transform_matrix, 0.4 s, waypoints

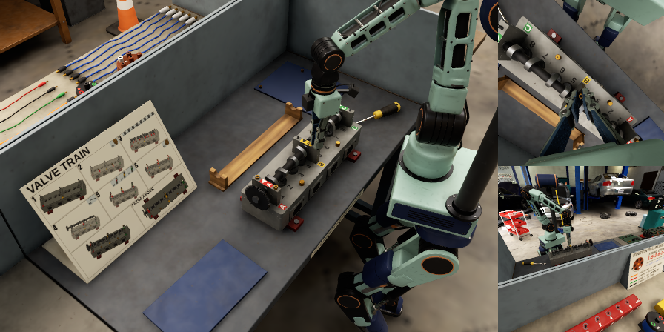R 335 65 172, -1 1 -100, -65 76 1, 9. Base. Camera 159 1109 1140, 24 -65 -72, -94 -34 0
matrix: -0.763 -0.646 -0.011 0.335 -0.646 0.763 0.006 0.065 0.004 0.012 -1.000 0.172; gripper: 0.009
base: 0.000 0.000 0.000

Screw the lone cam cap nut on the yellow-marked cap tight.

matrix: -0.981 0.194 -0.006 0.336 0.194 0.981 0.002 0.066 0.006 0.001 -1.000 0.174; gripper: 0.000
